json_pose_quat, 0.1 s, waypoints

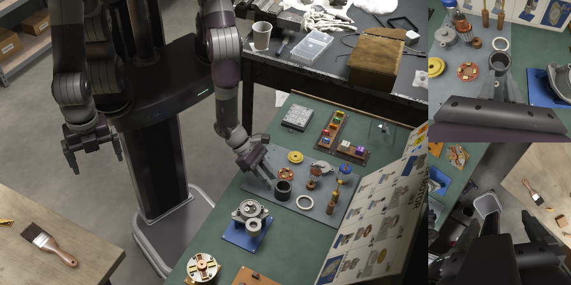R 283 -333 354, 0 0 -100, -26 -97 0, 94. L 417 124 54, 67 24 -71, 34 -94 0, 23. Base. Camera 1002 -486 1119, -56 39 -73, 60 80 -4
{"right": {"position": [0.283, -0.333, 0.354], "rotation": [0.001, 0.991, -0.132, -0.002], "gripper": 0.094}, "left": {"position": [0.417, 0.124, 0.054], "rotation": [0.064, -0.910, -0.159, -0.378], "gripper": 0.023}, "base": [0.000, 0.000, 0.000]}

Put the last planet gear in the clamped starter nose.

{"right": {"position": [0.284, -0.332, 0.354], "rotation": [0.001, 0.992, -0.125, 0.000]}, "left": {"position": [0.417, 0.128, 0.027], "rotation": [0.065, -0.911, -0.163, -0.373]}}
